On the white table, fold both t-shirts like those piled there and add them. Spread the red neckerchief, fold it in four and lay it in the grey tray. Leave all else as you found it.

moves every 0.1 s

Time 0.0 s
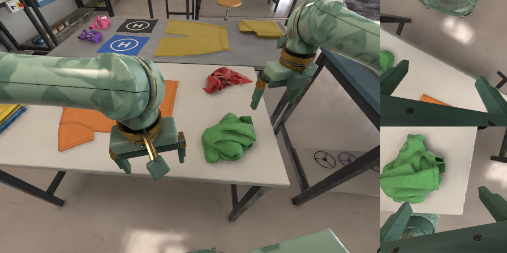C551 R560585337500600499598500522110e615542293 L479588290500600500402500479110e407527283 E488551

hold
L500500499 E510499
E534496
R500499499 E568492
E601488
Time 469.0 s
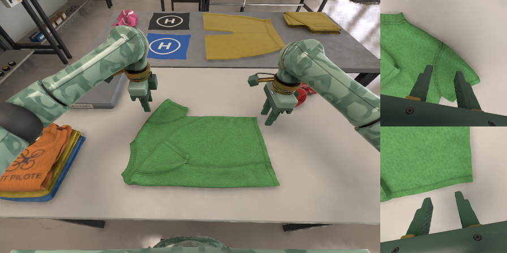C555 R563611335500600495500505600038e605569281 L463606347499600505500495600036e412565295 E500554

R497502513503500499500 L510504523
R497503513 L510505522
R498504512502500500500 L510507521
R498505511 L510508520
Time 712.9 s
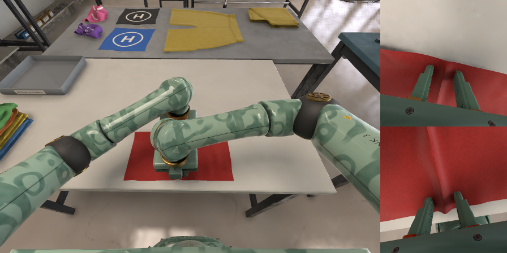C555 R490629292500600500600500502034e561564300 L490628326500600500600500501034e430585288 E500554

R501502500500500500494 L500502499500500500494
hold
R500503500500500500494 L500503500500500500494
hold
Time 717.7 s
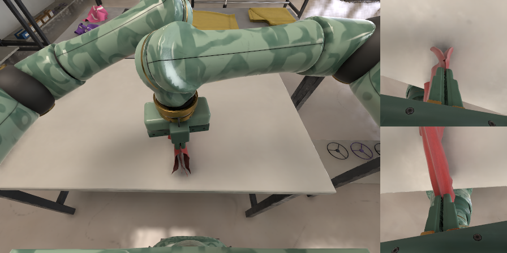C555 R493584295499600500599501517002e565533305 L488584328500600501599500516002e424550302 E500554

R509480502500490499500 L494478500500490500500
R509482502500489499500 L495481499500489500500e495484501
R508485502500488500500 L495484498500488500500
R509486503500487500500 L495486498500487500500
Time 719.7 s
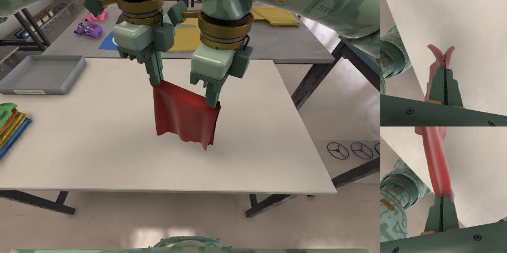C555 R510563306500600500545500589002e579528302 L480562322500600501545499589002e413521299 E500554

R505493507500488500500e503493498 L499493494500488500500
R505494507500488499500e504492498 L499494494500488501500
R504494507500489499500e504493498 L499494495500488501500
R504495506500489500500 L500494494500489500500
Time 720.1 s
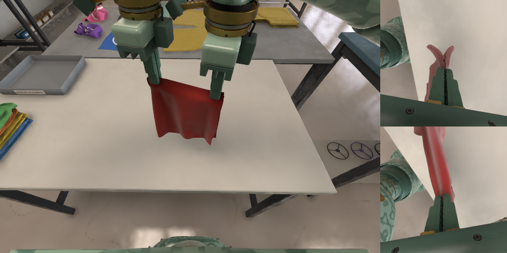C555 R512560310500600500527500596002e581525301 L480559320500600501527499596002e412516297 E500554

R504495507500489500500 L500495494500489500500
R503495507500489500500e502497499 L500495494500489500500
R503495507500490500500e501495499 L500495494500490500500
R503495506501490500500e501496499 L500495494500491500500
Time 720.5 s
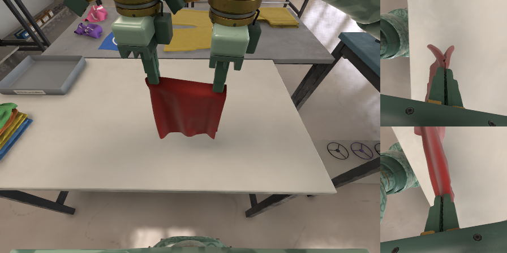C555 R513558313499600499512501599002e581524301 L480557318500600501512499599002e411513296 E500554

R502496506501490500500e501496499 L501496494500491500500
R502496506500491499500e500495499 L501496494500491500500
R502497506500492499500e501496499 L501497494500491500500
R501498503500495500500
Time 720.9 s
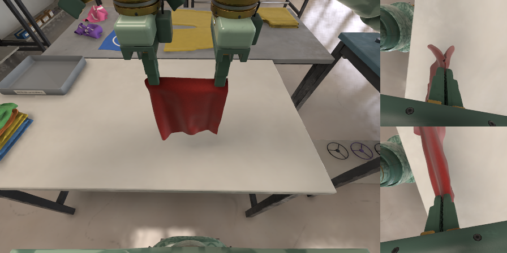C555 R514557316500600500499500600002e581523301 L480556316500600501499499600002e411510295 E500554

hold
hold
hold
hold
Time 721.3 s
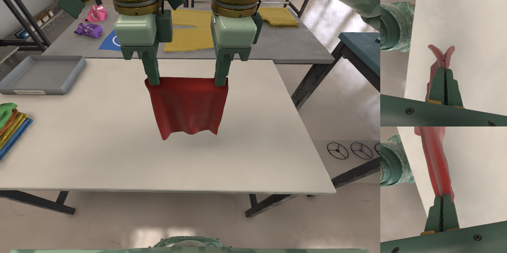C555 R514557316499600500499500600002e582523301 L480556316500600501499499600002e411510295 E500554

hold
hold
hold
hold
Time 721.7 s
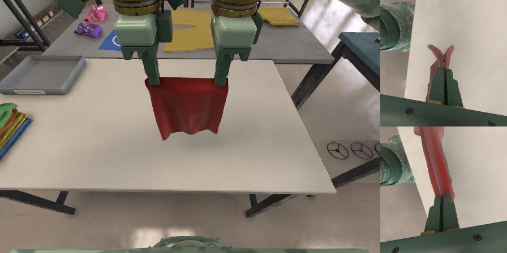C555 R514557316499600500499500600002e581523301 L480556316500600501499499600002e411510295 E500554

B500503500
B500507500
B500511500
L498499499 B500515500
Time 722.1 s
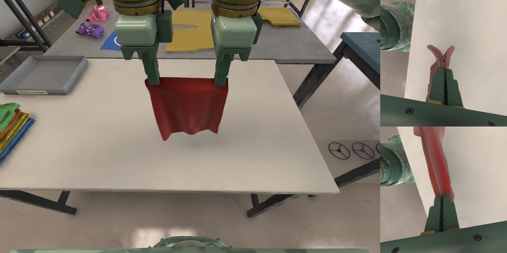C555 R514557316499600500499500600002e581523301 L480556316500600501499499600002e411510295 E500554

B500519500
B499523500
B499527500
B500531500
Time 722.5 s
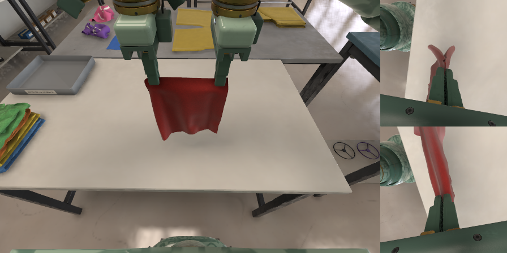C555 R514557316499600500499500600002e583523301 L480556316500600501499499600002e413510295 E500554

B500535500
B499539500
B499542500
R500499499 B499546500
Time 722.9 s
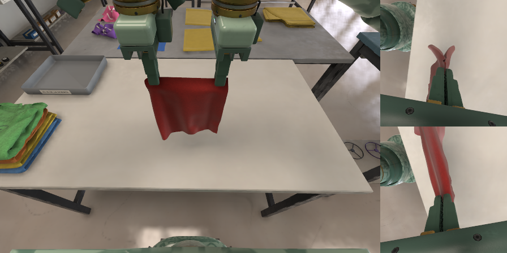C555 R514557316499600500499500600002e581523301 L480556316500600501499499600002e411509295 E500554

B499549500
B500551500
B500555500
B499557501
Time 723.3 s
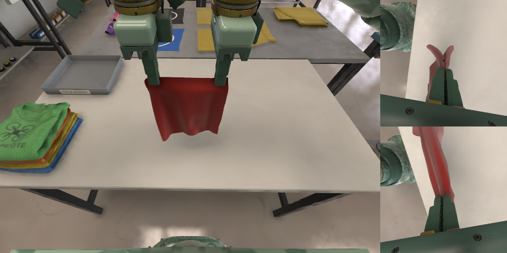C555 R514557316499600500499500600002e584523300 L480556315500600501499499600002e414509295 E500554

B499559501
B499561500
B499563500
B499565500
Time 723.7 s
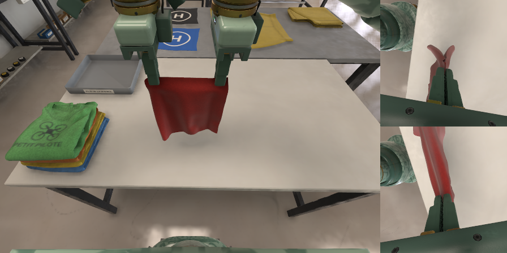C555 R514557316499600500499500600002e585523300 L480556316500600501499499600002e414509295 E500554

B499566500
B499566500
B499567500
B499568500
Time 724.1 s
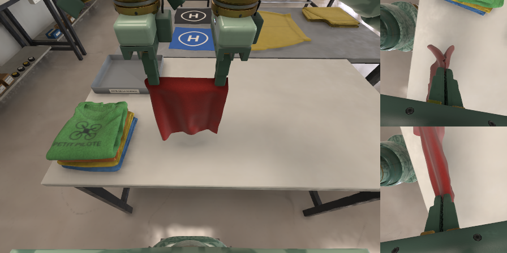C555 R514557316499600500499500600002e585523301 L480556316500600501499499600002e415510295 E500554

B499568500
B499568501
B499568501
B499568500
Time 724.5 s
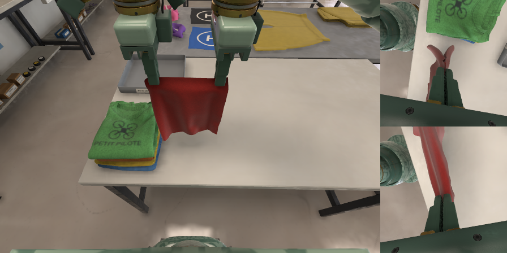C555 R514557316499600500499500600002e585523301 L480556316500600501499499600002e415510295 E500554

B499567500
B499566500
B499564500
B499562500
